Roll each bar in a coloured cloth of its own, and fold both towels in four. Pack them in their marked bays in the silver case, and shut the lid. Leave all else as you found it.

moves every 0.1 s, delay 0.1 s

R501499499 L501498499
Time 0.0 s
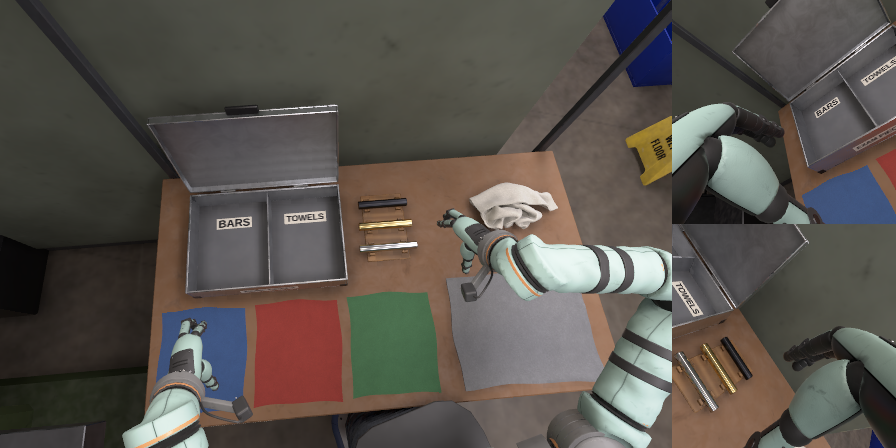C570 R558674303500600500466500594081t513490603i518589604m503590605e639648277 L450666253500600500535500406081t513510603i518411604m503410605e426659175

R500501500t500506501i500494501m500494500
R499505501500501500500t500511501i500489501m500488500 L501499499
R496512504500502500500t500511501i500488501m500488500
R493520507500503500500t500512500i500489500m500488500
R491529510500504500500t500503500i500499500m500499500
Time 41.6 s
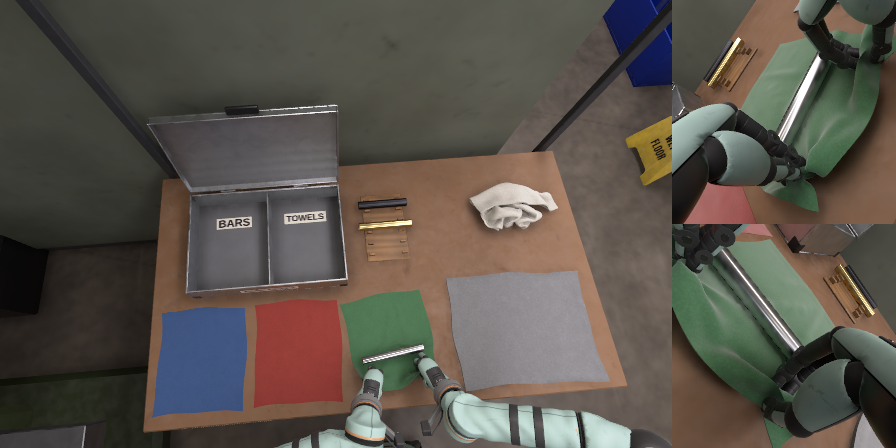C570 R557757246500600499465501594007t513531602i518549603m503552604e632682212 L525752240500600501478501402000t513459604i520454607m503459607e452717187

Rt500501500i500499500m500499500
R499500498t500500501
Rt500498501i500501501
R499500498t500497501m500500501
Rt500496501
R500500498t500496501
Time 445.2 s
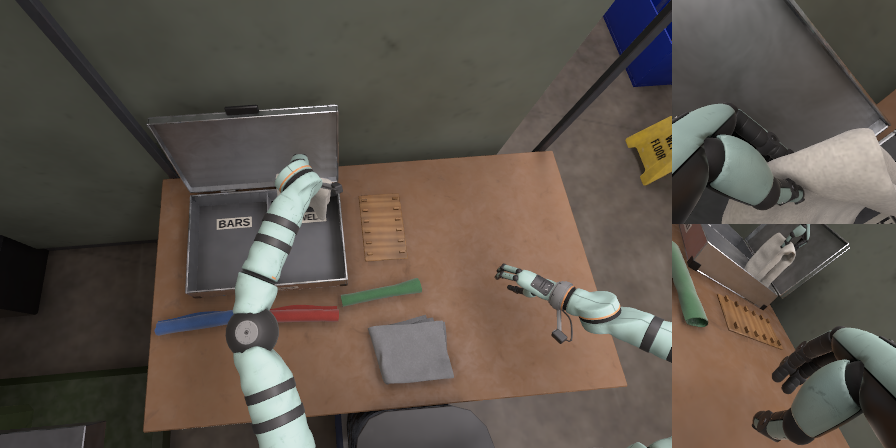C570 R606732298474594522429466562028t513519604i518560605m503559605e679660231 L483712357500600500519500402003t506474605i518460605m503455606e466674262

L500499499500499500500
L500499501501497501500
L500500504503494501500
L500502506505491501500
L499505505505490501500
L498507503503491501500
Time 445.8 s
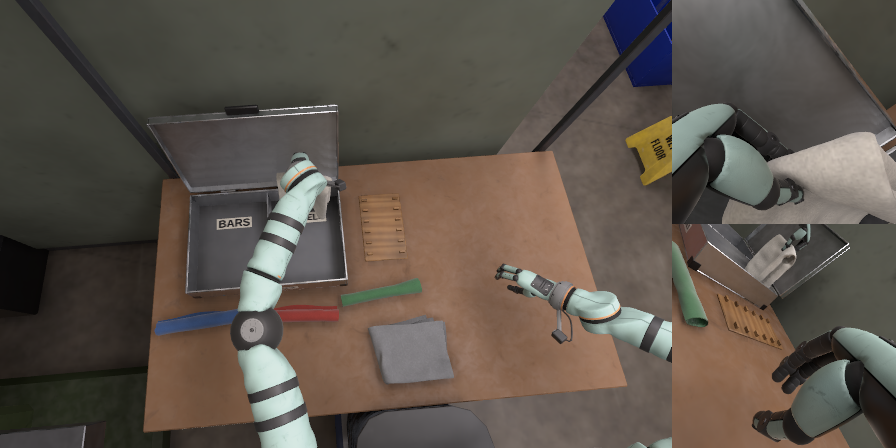C570 R606732298474594522429466562028t513519604i518560605m503559605e679660231 L483713359499600503526504404003t505474605i518460605m503455606e468675263

L496509499501493501500
L495510494500495500500
L493508489499496499500
L491504486498497499500e489498495
L491502484
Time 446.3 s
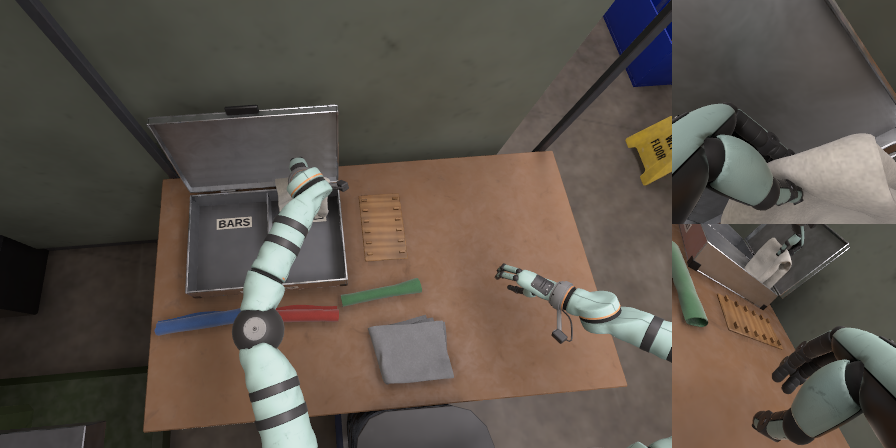C570 R606732298474594522429466562028t513519604i518560605m503559605e679660231 L481718359497600507539507408003t505473605i518460605m503455606e467677262

L491501484498499499500
L492502484
L494502484
L496502483
L499502482499502500500
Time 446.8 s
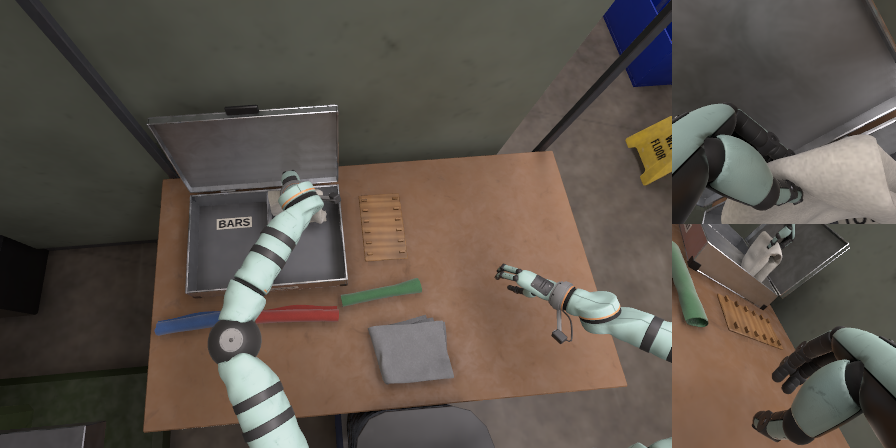C570 R606732298474594522429466562028t513519604i518560605m503559605e679660231 L476721350498600504541505409003t505473605i518460605m503455606e457676257

L500502482500504500500
L501502482500504500500
L502503482500504500500
L502504483500504500500
L503506483502504500500
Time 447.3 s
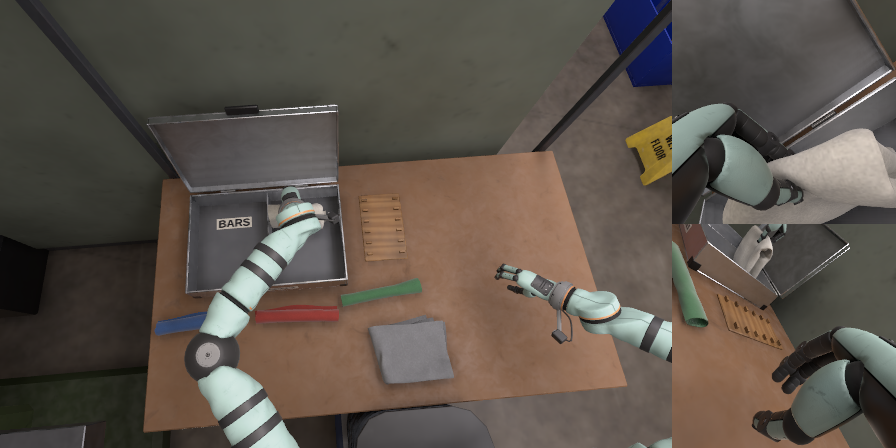C570 R606732298474594522429466562028t513519604i518560605m503559605e679660231 L477723341498600505536506407003t505473605i518460605m503455606e449675251

L503506484503505501500
L503507484503505501500
L503508484503505501500
L503507484504506501500
L503508484504505500500
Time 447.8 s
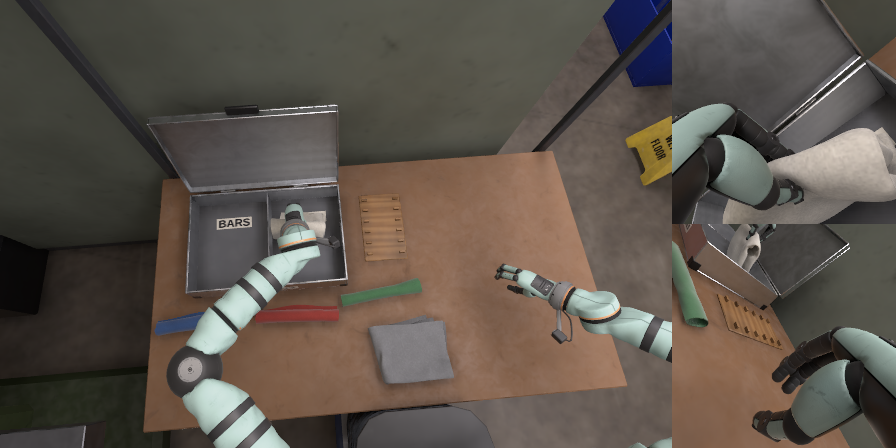C570 R606732298474594522429466562028t513519604i518560605m503559605e679660231 L479727333496599511527512404003t505473605i518460605m503455606e442677245

L503509485503505501500
L504509486503505501500e493502492
L503510486504504500500
L503511487504504500500
L502512488504504501500
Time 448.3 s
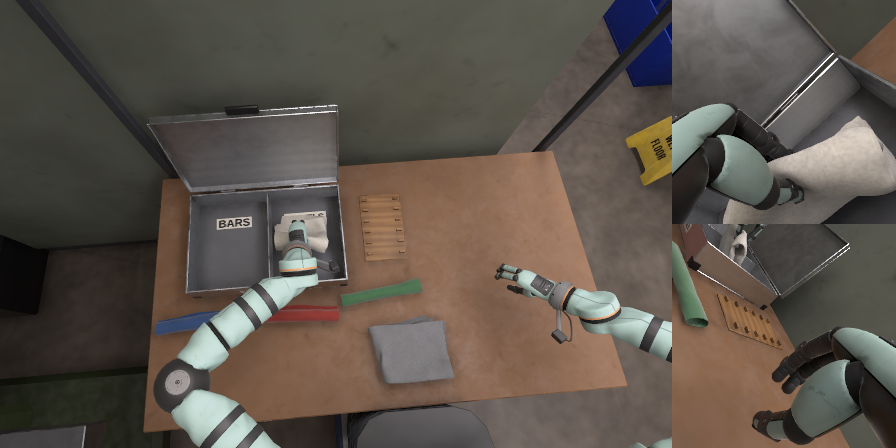C570 R606732298474594522429466562028t513519604i518560605m503559605e679660231 L481733325497598519518520404003t506473605i518460605m503455606e437679240

L502512488504504501500
L502512488504504500500
L502511489504503500500
L502511492
L501510494501501500500
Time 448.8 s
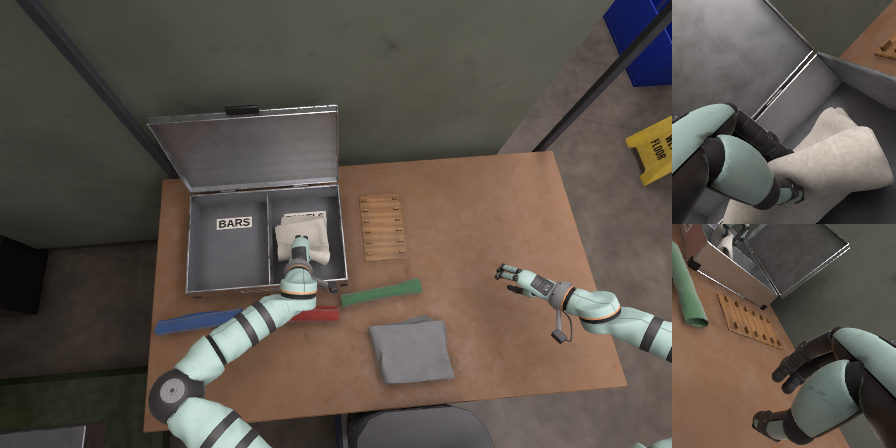C570 R606732298474594522429466562028t513519604i518560605m503559605e679660231 L482740319497596527511527404004t506473605i518460605m503455606e433684235

L501510495
L501510495500501500500
L500509496
L500507497500501500500
L500504497
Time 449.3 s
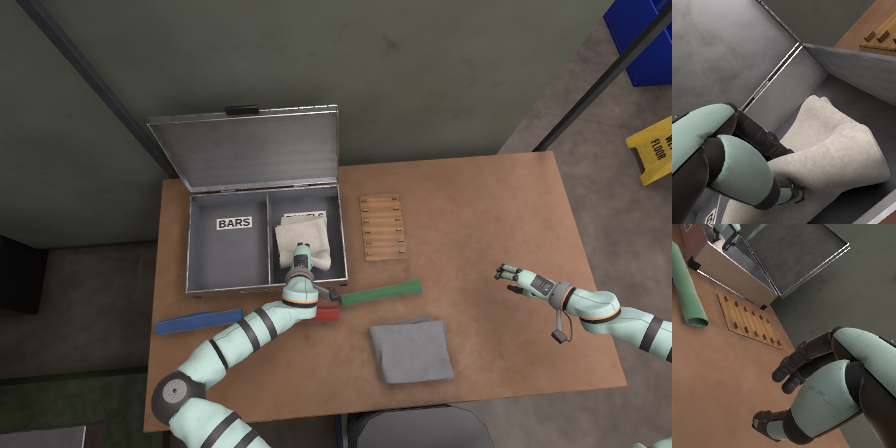C570 R606732298474594522429466562028t513519604i518560605m503559605e679660231 L483747317497596528509528404004t506473605i518460605m503455606e433688234

L500502498
hold
L500499499
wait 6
L500498500t510465484i497518490m501512493
Lt508483493i499502498m500500497
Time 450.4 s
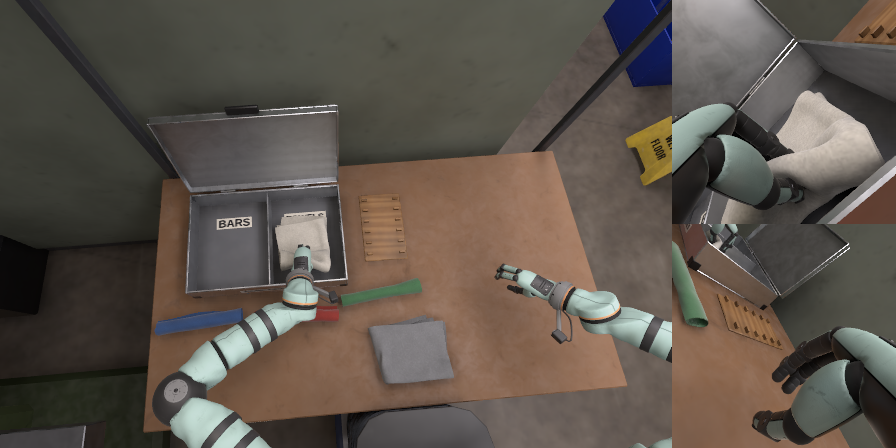C570 R606732298474594522429466562028t513519604i518560605m503559605e679660231 L483749317497596527509527404004t506473605i518460605m503455606e433689234

L500497499501500500500t507504499i500483502m500487499
Lt506512499i500479500m499483499
Lt507515500i499480499m500484499
L500497499t504513500i499486498
Lt501505500i500495499m500497500
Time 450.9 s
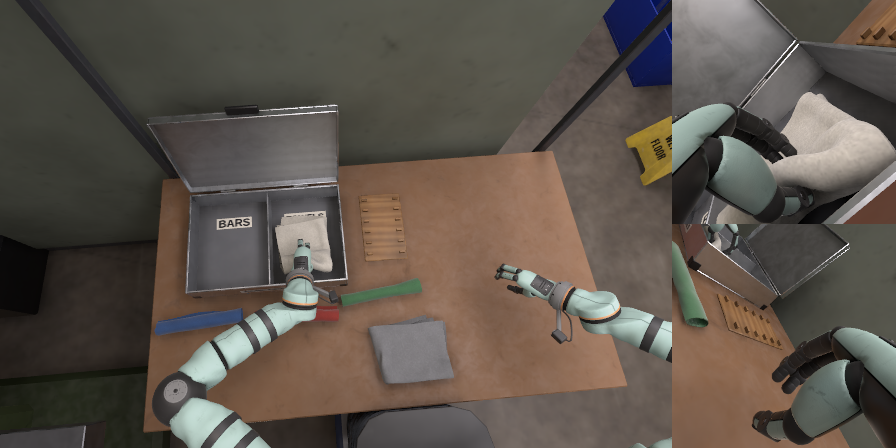C570 R606732298474594522429466562028t513519604i518560605m503559605e679660231 L483748317497596528509528404033t513483604i518438605m503437605e433689234

Lt499500500
L500497499501500500500i500502501
Lm500501500
hold
L500497499
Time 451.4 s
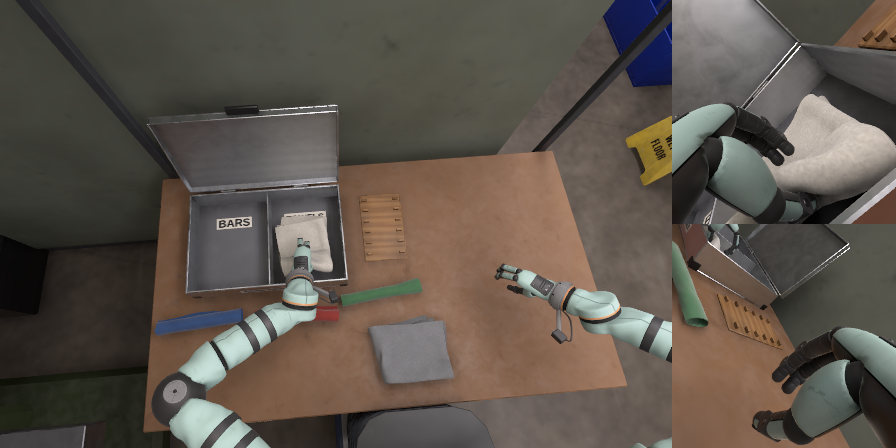C570 R606732298474594522429466562028t513519604i518560605m503559605e679660231 L483747317497596529509529405037t512485604i517436605m503436605e433689234

hold
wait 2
L500498498
hold
L500498499
hold
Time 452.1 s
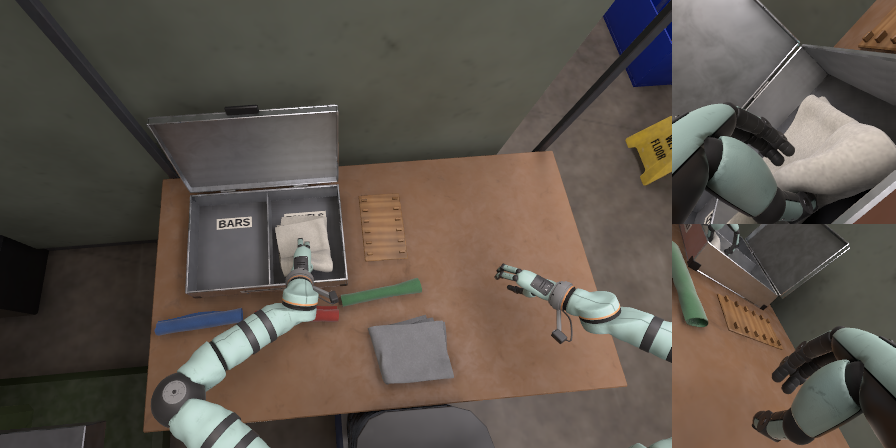C570 R606732298474594522429466562028t513519604i518560605m503559605e679660231 L483747317497596529509529405036t512485604i517437606m503436605e433688234

hold
L500498498
L500497497501500500500
L500495495
L500493494
L501492492e498494498
L501491491501500500500e498493498
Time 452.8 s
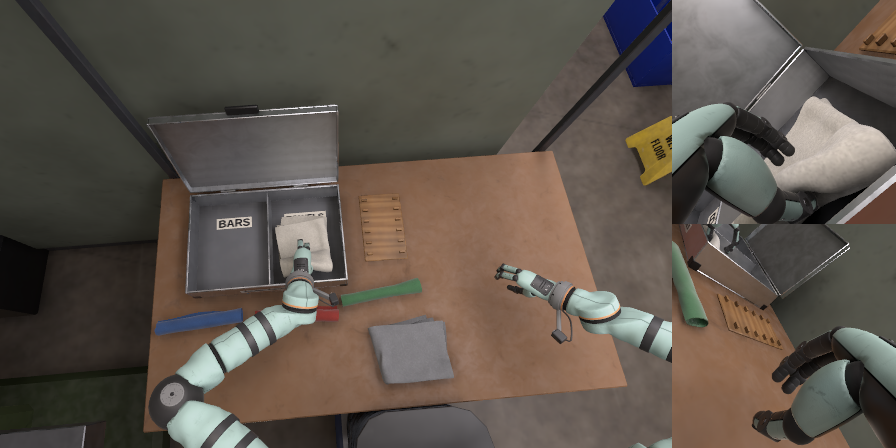C570 R606732298474594522429466562028t513519604i518560605m503559605e679660231 L483745315497595530509530405036t512485604i517437606m503436605e432688233

L501490491
L500490491
L500488490
L501486489499500500500
L501484489497500500500
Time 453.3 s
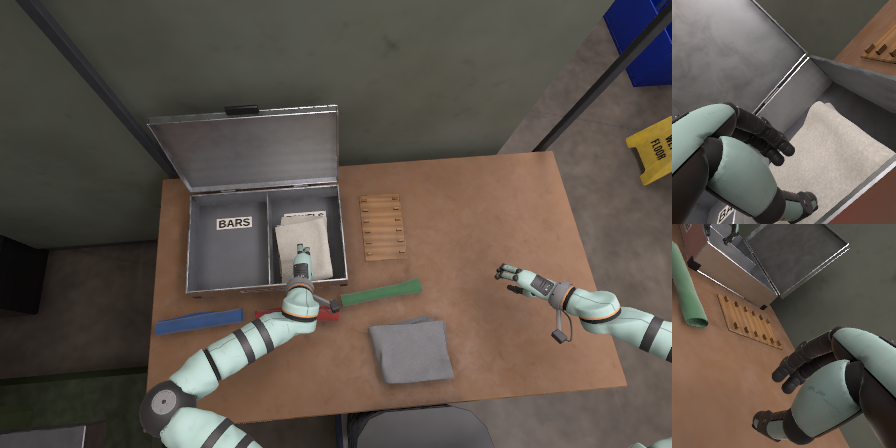C570 R606732298474594522429466561028t513519604i518560605m503559605e679660231 L483740311497595531509531405036t512485604i517437606m503436605e430684230

L501482488496500500500
L501483489497500500500
L501486490497500500500
L500489493
L500492496
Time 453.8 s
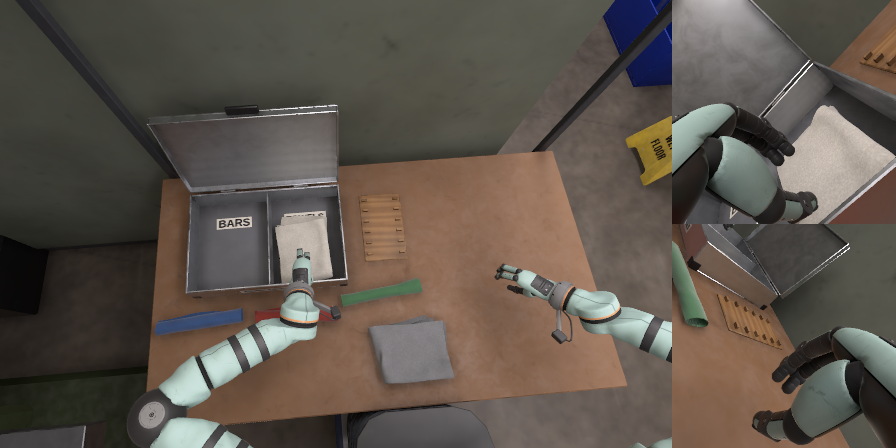C570 R606732298474594522429466562028t513519604i518560605m503559605e679660231 L484732305497597525509525404036t512485604i517437606m503436605e429678227

L500496497499500499500
hold
L500498499500500500500
hold
Lt500503500i500497499m500497500
L501499497500502500500t500508500i500491499m500491500
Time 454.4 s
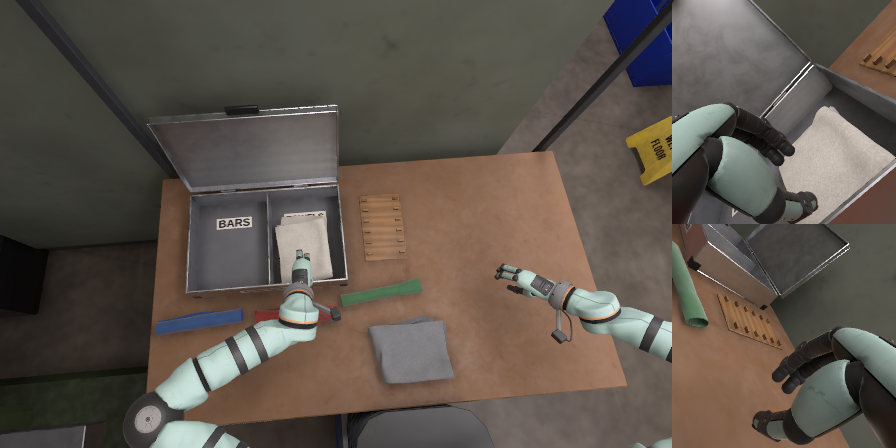C570 R606732298474594522429466562028t513519604i518560605m503559605e679660231 L484731304498597524509524403036t512485604i517437606m503436605e428676227

L502498495499504500500t500509500i500491500m500491500
L503498491499507501500
L505498487499511501500
L507497484498514501500
L508496483497515501500
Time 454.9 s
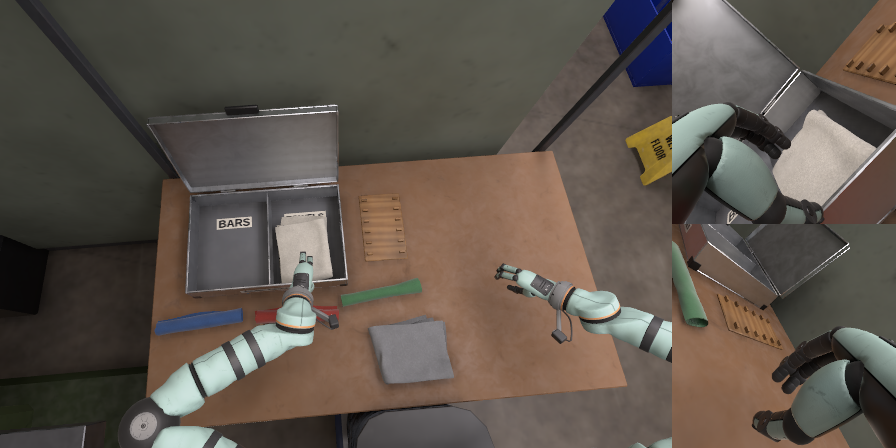C570 R606732298474594522429466562028t513519604i518560605m503559605e679660231 L486730300499597523498523403054t512494604i517427605m503427605e427675224

L508497482497516501500
L508497482497517500500
L508497481496516500500
L508497481497516501500
L509497481497517501500
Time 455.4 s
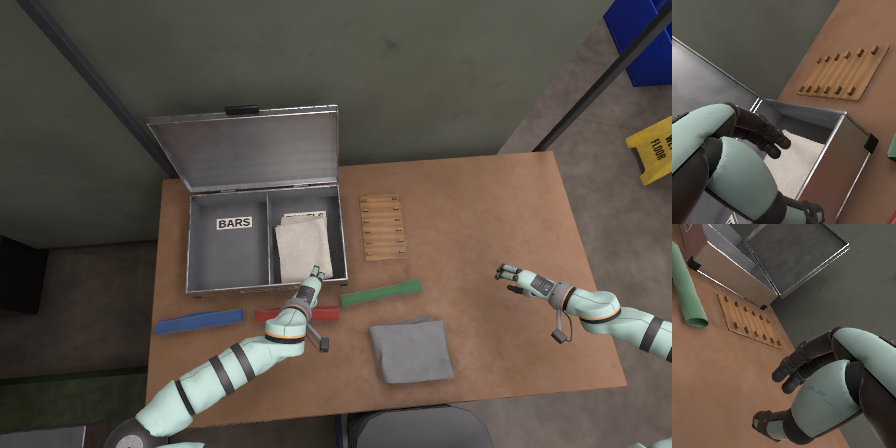C570 R606732298474594522429466562028t513519604i518560605m503559605e679660231 L490729292503598518471518406055t512494604i517427605m503427605e425671217

L509498482496516501500
L509497482496516501500
L509497482497516501500
L509499481498516500500
L511501481498517499500
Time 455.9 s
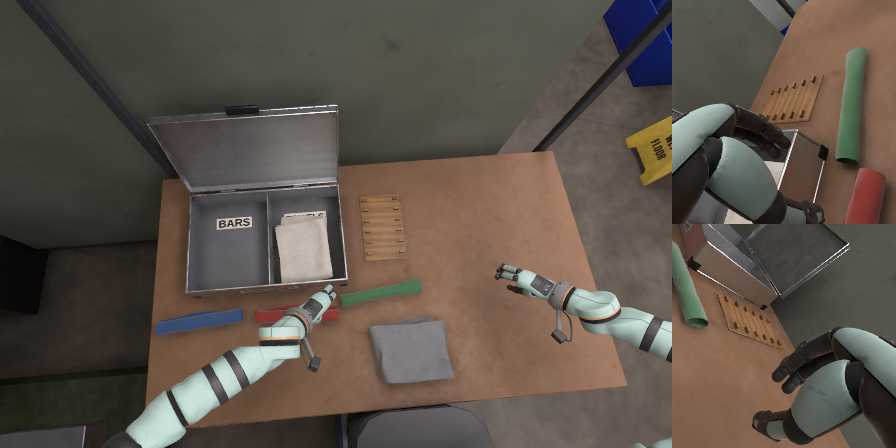C570 R606732298474594522429466562028t513519604i518560605m503559605e679660231 L495729282505599510443512419055t512494604i517427605m503427605e424667213

L512504480500516497500e501496499
L513506479502515495500e499501497
L514508479503515494500e498505497
L515510478503515493500
L516510479503515493500
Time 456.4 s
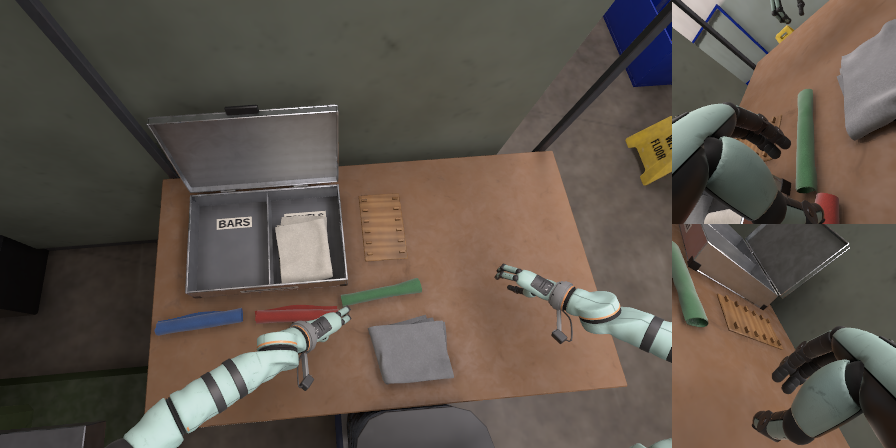C570 R606732298474594522429466562028t513519604i518560605m503559605e679660231 L503732270514599509420517442055t512494604i517427605m503427605e424667211

L516510479503515493500
L516510478504515493500
L516510479504515494500
L515511481503515494500
L515512484503514493500
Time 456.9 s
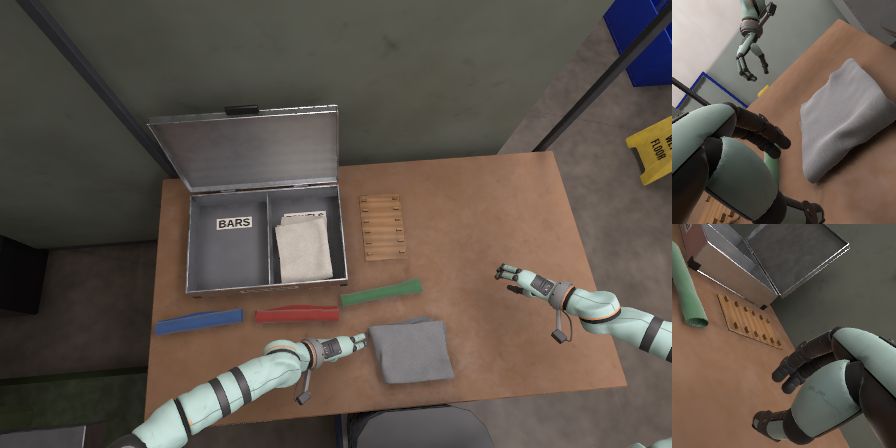C570 R606732298474594522429466562028t513519604i518560605m503559605e679660231 L512738258530595509410531468055t512494604i517427605m503427605e423673212

L515513489504509491500
L514514494503504490500
L513515497502501489500
L513516500503500489500
L511514501503500490500
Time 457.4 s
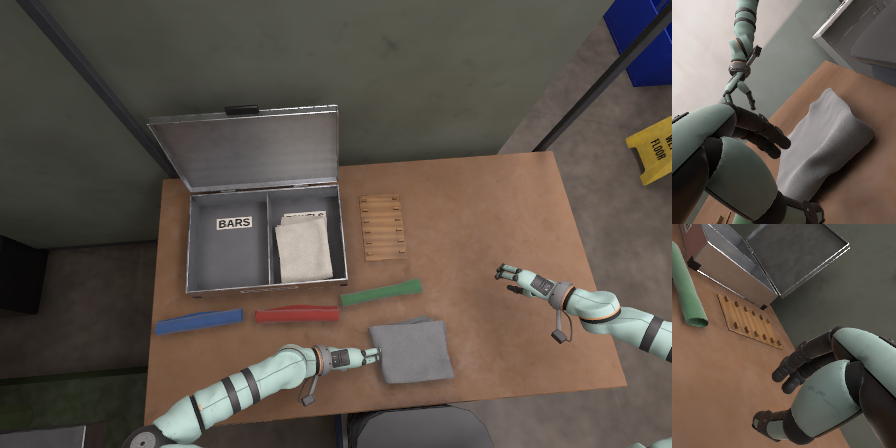C570 R606732298474594522429466562028t513519604i518560605m503559605e679660231 L520746254547588509414548483055t512494604i517427605m503427605e423692212

L509512501502499491500
L507508500501499494500
L504504500501500497500e505518494
L502501500
hold
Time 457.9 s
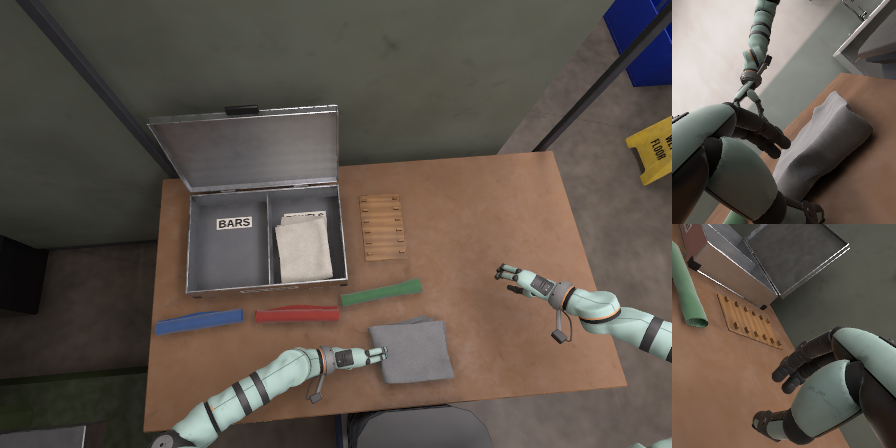C570 R606732298474594522429466561028t513519604i518560605m503559605e679660231 L525752255559580512421560484055t512494604i517427605m503427605e425709207

hold
hold
L501499499
L502499499
L504499500
L507499500
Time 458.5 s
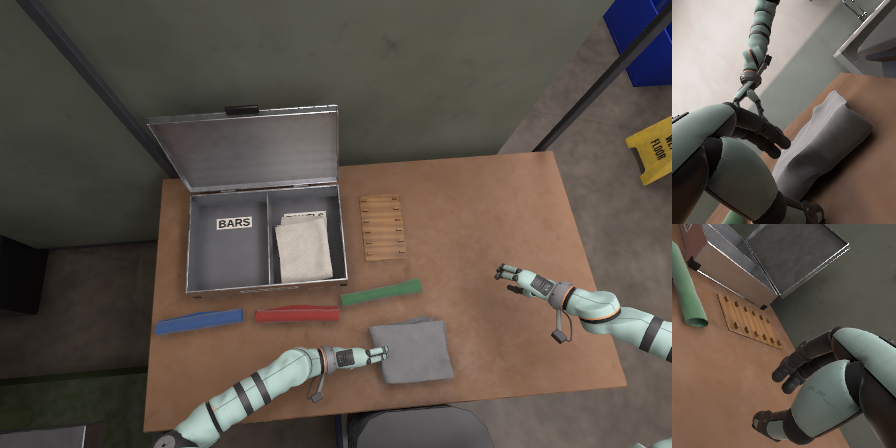C570 R606732298474594522429466562028t513519604i518560605m503559605e679660231 L526752255559580512421560484055t512494604i517427605m503427605e426710207

L509499500
L510499501
L510499501
L510499501
L510499501t501501501
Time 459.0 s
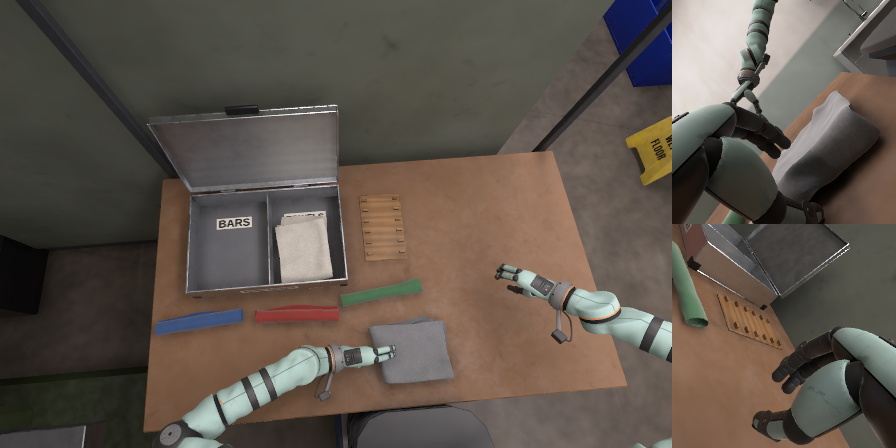C570 R606732298474594522429466562028t513519604i518560605m503559605e679660231 L531752256559580512421560484054t512494604i517427605m503427605e427710212

L510499501
L509499501
L508500501
L506500501
L504500500
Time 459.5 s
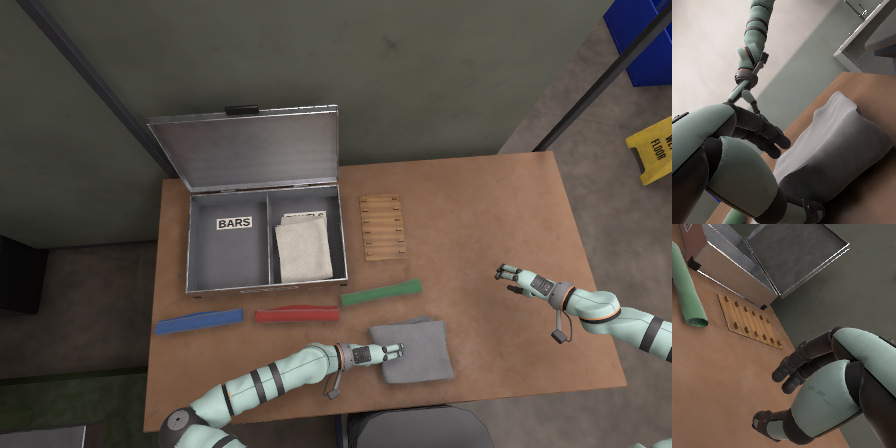C570 R606732298474594522429466562028t513519604i518560605m503559605e679660231 L536752257558580512421560484054t513493605i517427605m503427605e430710218

Lt499502500
hold
Lt499503499
hold
Lt500501499i500502500m500503500
Lt500495500i500505500m500505500
Lt500494500
Li500505500m500505500
